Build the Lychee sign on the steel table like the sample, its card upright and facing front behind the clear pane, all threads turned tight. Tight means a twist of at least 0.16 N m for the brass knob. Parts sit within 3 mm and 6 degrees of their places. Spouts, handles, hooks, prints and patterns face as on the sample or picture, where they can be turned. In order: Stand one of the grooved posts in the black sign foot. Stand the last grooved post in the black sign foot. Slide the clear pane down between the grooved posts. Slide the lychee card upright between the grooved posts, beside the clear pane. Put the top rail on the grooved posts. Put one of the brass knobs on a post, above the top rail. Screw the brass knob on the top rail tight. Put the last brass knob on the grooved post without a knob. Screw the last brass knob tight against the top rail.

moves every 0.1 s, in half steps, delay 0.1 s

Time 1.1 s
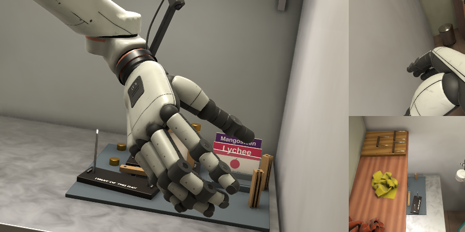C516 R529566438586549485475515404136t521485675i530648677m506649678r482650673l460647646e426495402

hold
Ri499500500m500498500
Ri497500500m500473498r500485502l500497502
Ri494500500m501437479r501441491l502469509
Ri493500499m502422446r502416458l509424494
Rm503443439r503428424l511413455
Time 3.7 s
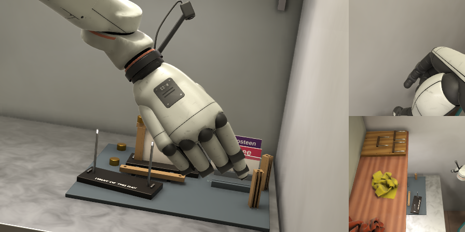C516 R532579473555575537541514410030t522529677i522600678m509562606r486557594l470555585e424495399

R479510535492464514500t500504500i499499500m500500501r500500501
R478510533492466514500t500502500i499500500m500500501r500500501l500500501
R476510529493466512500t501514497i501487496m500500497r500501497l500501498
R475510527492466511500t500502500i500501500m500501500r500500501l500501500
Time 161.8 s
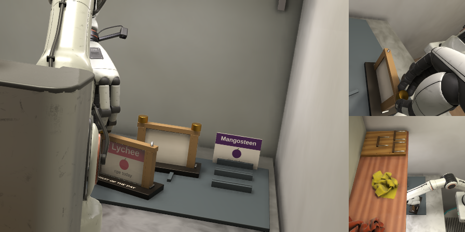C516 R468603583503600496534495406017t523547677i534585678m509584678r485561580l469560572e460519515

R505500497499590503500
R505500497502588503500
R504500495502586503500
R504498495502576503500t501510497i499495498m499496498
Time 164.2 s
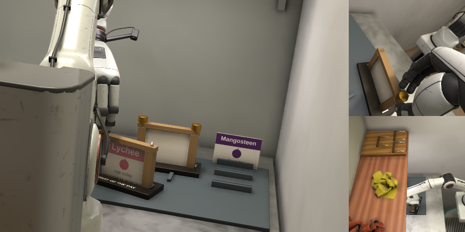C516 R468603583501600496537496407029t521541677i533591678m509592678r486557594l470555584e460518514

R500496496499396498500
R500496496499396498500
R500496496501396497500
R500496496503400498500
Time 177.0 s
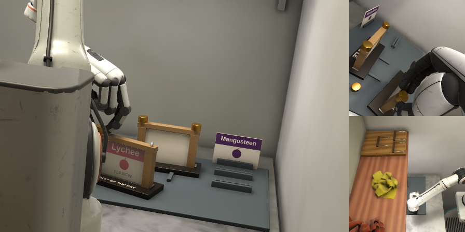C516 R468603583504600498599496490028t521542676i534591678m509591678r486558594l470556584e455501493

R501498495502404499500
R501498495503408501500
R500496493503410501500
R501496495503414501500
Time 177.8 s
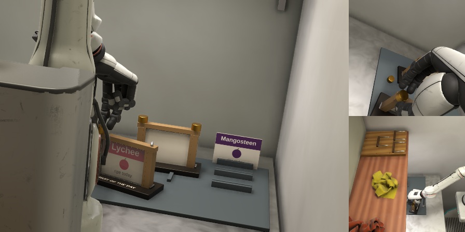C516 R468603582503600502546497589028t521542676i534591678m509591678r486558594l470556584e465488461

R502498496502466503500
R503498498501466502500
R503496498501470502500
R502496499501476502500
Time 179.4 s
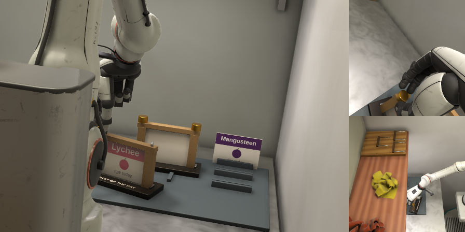C516 R468603582499600504463496593028t521542676i534591678m509591678r486558594l470556584e470488463

R502500499498454501500
R502500499498436501500
R502502499498422501500m500499500
R502502499498436501500t500504500i500496500m500495500
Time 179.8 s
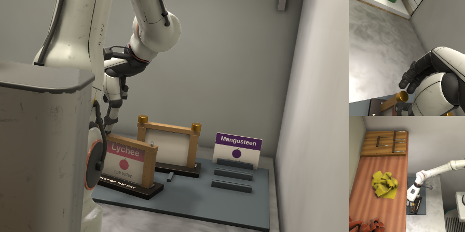C516 R468603583498600503428496569028t521542676i534591678m509591678r486558594l470556584e473490472

R503502498498464501500
Rt500504500i500496500m500495500
R501500497498498501500t500499500i500496500m500495500
R501500497498524501500i500496500m500499500
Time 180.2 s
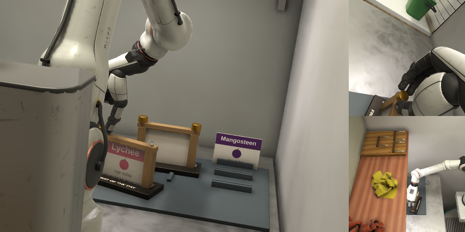C516 R468603583496600503413496550021t521545677i534587678m509586678r486558594l470556584e477494481

R501500497498560501500i500495500
R499498494500576500500t500505499i500499500m500498499r500500499
R499498494502576499500t501511498i499497499m500494498r500500496l501500497
R502500496503566498500t502517496i498495498m500491497
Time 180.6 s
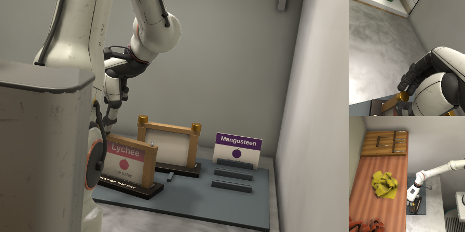C516 R468604583497600502442496581019t521545676i534584678m509586678r486558594l470556584e473490472

R501498495503548498500i498493497m499491496r500500496l501501496
R501498497501536497500t501515496i499492497m499490496r500500496l501501496
R501500497501530497500r500500496
R501498497501530497500r500500496l501501497
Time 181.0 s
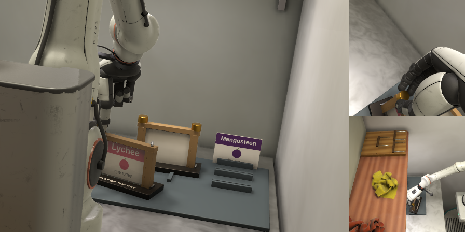C516 R468604583498600503474496596017t522547676i534584678m508585678r486557588l470557579e469488463

R501498497502530499500r500501496l500501497
R501500497500526500500
R501498497500522500500t500514496r500501496l500501497
R501498497499522498500
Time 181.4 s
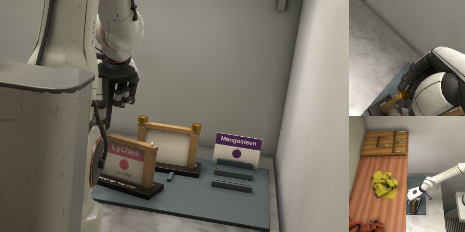C516 R468604583499600504495496600016t522547676i534584678m508585678r486558584l470558576e468487460

R501498497499522498500r499501497l500501497
R501498497502522499500
R501498497502522499500t499514496r499502498
R501498497500522500500
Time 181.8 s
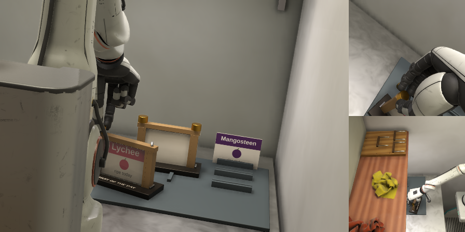C516 R468604582500600504511496599016t522547676i534584678m508585678r486559581l469559573e467487458

R501498497500520500500
R501498497500514500500
hold
hold
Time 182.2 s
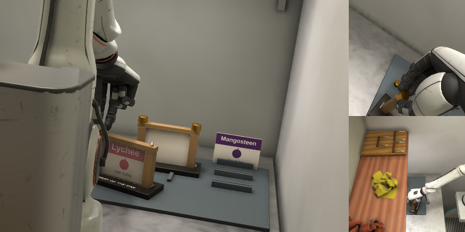C516 R468604583501600504523496597016t521547676i534584678m508585678r486560580l469559573e466487458

hold
R502498496500516500500
R502498496500534500500
R501498497500538500500
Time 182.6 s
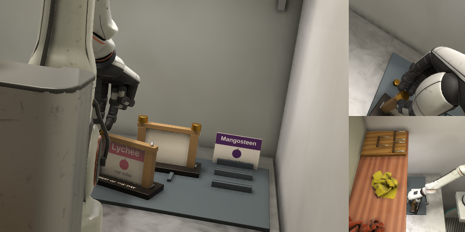C516 R468604583501600504532496595016t521547676i534584678m508585678r486560580l469559573e466487458

R501498497499538498500
R502498496499540498500
R502498496500550500500
R501498497500570500500
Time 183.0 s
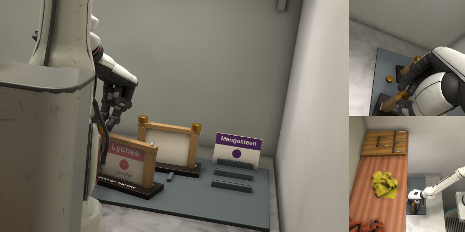C516 R468604583502600503559496581016t521547676i534584678m509585678r486560580l469559573e465488462

R502498499499586498500
R502498499499590498500
R501498497497588499500
R501500497497560499500
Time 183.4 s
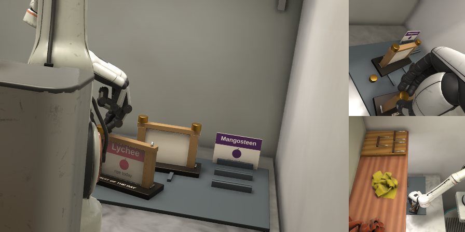C516 R468604583504600502595495530016t521547676i534584677m509585678r486560580l469559573e459492476

R501500497497524499500
R501498495
hold
R501498495498502501500
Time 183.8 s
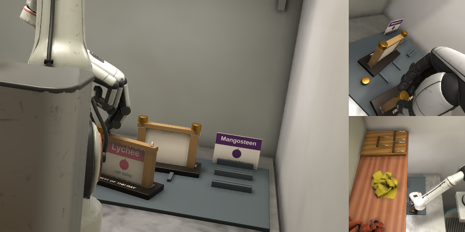C516 R468604583505600501599495511016t520547676i534583677m509585678r486560580l469559572e457495484

R502498496498534501500
R503498498500576500500
R502498499500598500500t502515495i498494498r500501499
R503498498498604501500
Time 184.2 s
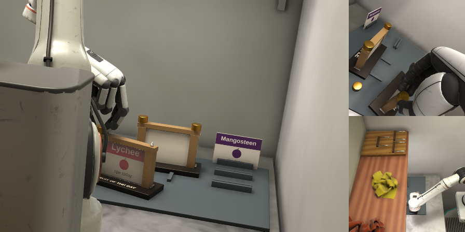C516 R468604583505600499596495473016t519547676i534583677m509585678r486560580l469559572e455500492

R503498498498606501500
R503498498498606501500
R501498497499574503500t507515496m500489495
R501498497499532503500
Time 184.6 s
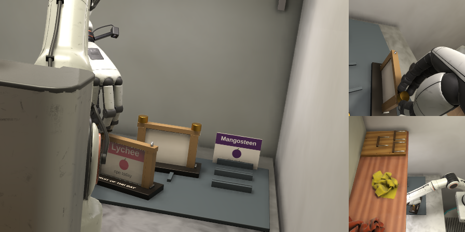C516 R469604583504600496550495413016t515547676i534582677m509586679r486561580l469559572e457514511

hold
Rt510515497i499496499m499487495
Rt510514497m499488495
Rt504506499i499498500m499495498
R499498494t499500500i500500499m500501500
R499498494498470501500t500499500i500501500
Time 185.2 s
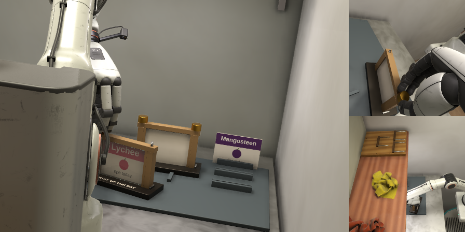C516 R469604583503600496544495410016t516547676i534582678m510587679r486561580l469559572e459517513

R498496492498428501500t500498500i500502500m500502500
R498494492500404500500t501498500i500503500m500502500
R498494492502398499500t499497499i500504500m500504500
R499496494502398499500t499497499
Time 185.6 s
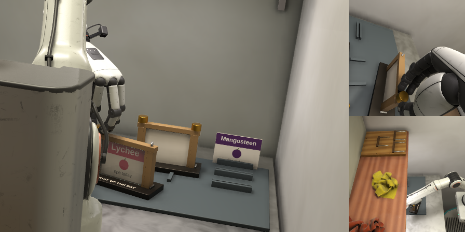C516 R468603583503600497578495438022t516544676i534585678m510589679r486561580l469559572e456509505

R500496496500400500500t500498500i500503500r500500501l500500501
R500496496500400500500t502500500i500502500r500500504l500498504
R501496495502400499500t504500501i499502500m500500499r500499506
R500498493502402499500t505500500i499502500m499500499r500495506l501497508
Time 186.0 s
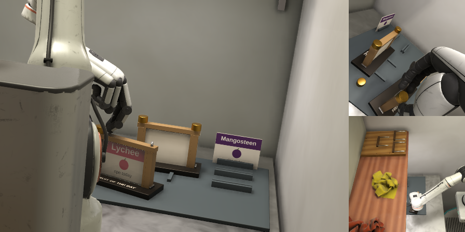C516 R468603583504600499600496509028t515541676i534589677m510592679r486560581l469559574e457496485

R500498493503406501500t504500501r500496506l501499505
R500498493503410501500i500501501r500499503l501500504
R500498493503420501500r500500503l501500502
R501500495503430501500r500500503l500500502
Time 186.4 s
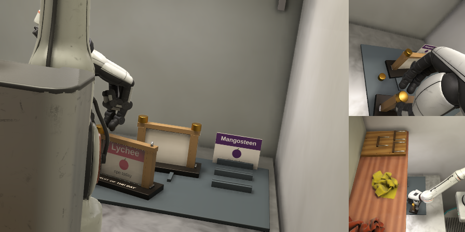C516 R468603582503600502570496571029t520541677i533591678m509592678r486556589l469556581e463489466

R501500495501440502500r500500503l500500503
R501498495503458501500r500500503l500500502
R501498497503472501500
R500500496501476502500r500500502l501499501
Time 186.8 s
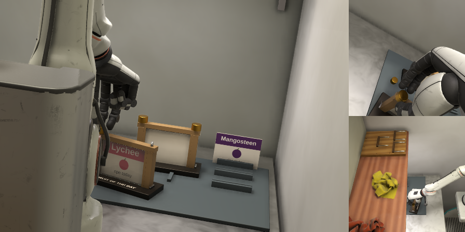C516 R469604582502600503534497594029t521542677i533591678m509592678r486557592l469556584e466487459

R501498497501478502500
R502498499501478502500
R502500499501478502500
R502500499502478499500
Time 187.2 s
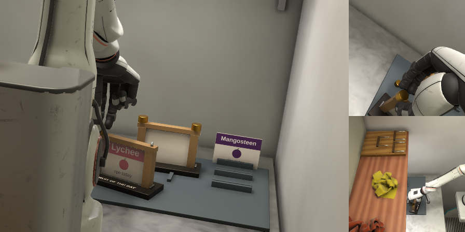C516 R468604582501600503517497598028t521542677i533591678m509592678r486557594l470555585e467487458

R501500497500478500500
R501500497501482502500t501505500i500495500m500496500
R502502499501490502500t501506500i500494500m500495500
R502504499i500493500m500495500
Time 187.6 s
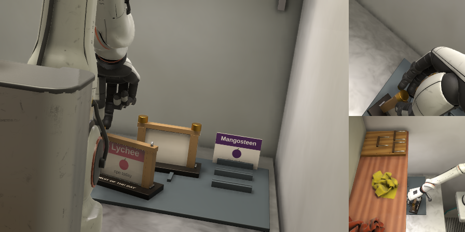C516 R468604582500600504501496600027t521542677i534590678m509591678r486557594l470555585e467487458

Rt500501500i500498500m500495500
Ri500499499m500495500
Rm500495500
R501502497500502500500t501510497i499493498m500497498r500501499l500500499
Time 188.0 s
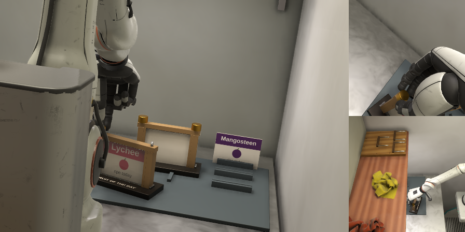C516 R468604582500600504500496600020t521545677i534586679m509585678r486557594l470555585e468487459

R500502496500510500500t502520494i498487497m500493496r500500496l500500497
R500500496500518500500t503530490i497483495m499489494l501500496
R499500498500522500500t503529490m499487494r500500496l501501496
R499500498500522500500t504528490i497483494r500500496l501501496
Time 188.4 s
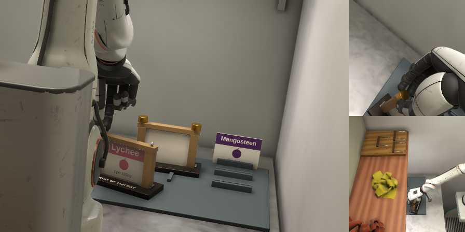C516 R468605582500600504507496600016t520548676i534585679m509585678r486557591l470555582e467487458

R501500497500522500500t506528490i497484494r500500496l501501496
R501500497499526498500r500501496
R502500499499530498500r500501496l500501497
R502498499500534500500
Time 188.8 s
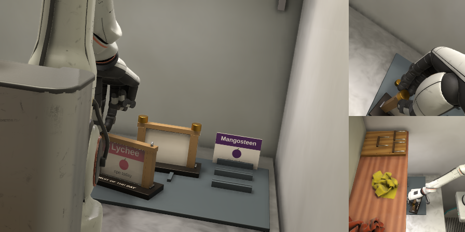C516 R468605582501600504525496597015t518549676i535584678m508585678r486557586l470556577e466487458

R502498499500540500500t509527491m500486494r499501496l500501497
R503498498502550499500
R503498498501546497500t512527490m499485493r499501497l500501497
R503498498499526498500
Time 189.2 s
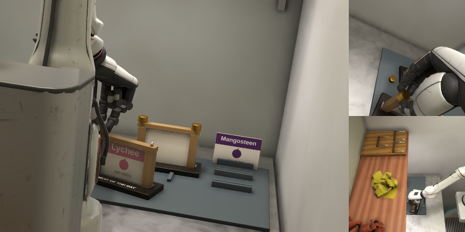C516 R468605582502600504552496585014t515549676i535582678m509586678r486558582l470558574e465488461

Rt514528490i496487495r500502499l500501499
hold
hold
Rt509516496i498492498m500492497
Rt501501500i500499500m500499500r500499500
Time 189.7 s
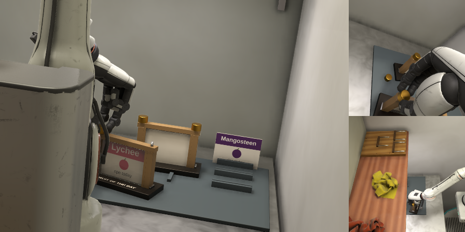C516 R468605582503600503561496579015t515548676i535582678m508586678r486560580l469559573e464488464

Rt500499500i500501500m500501500
R504498495t500499500i500502500m500501500
Rt501499499i500502499m500502499
Rt501498500i500502500m500502500
Rt503493500i500508500m500506500r500499503l500499502
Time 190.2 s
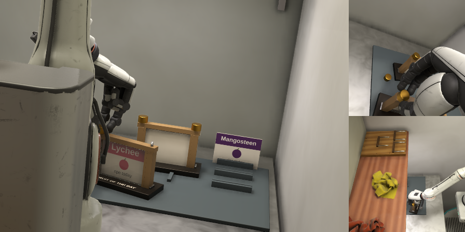C516 R468605582503600503562496579019t515546676i535585678m508588678r486559580l469559573e464488464

Rt504494501i499509500m500504500r500498508l500499505
Rt505496501i498508500r500499508l500498504
Ri499502500r500499505l501498508
R500496500i499499500r500500503
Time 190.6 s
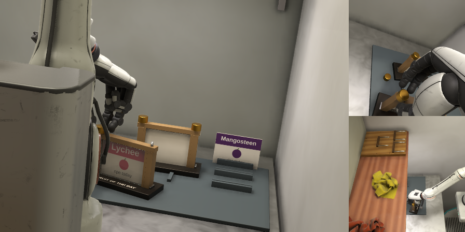C516 R469605582503600503562496578032t519540677i534594678m508592678r486557588l469557577e464488463

R500494500r500500503l501499506
R501488497t501500500r500500503
R501482497r500500503
R502474499500498500500r500500503
